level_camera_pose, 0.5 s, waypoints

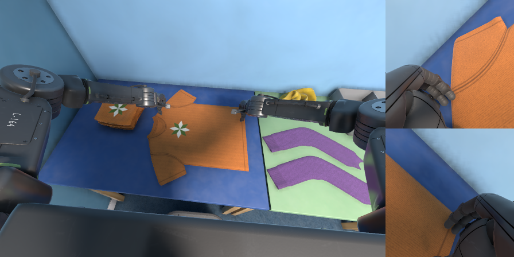R 229 602 457, 0 100 0, 11 0 99, 40, tips 13 13 105, 17 66 106, 3 66 105, -10 66 102, -23 68 92. L -149 601 498, 0 100 0, -11 0 -99, 40, tips 12 -13 104, 18 -65 105, 3 -65 105, -10 -67 102, -23 -68 92. Base. Head 4 57. Camera 1411, 0 84 54, 100 0 0
R557650364500600500511500599040t500500500i500500500m500500500r500500500l500500500 L463650375500600500489500401040t500500500i500500500m500500500r500500500l500500500 B500500500 E500500

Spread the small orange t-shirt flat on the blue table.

R557654364499600499512501599040l500501500 L463654374500600500489500401040i500499500m500501500
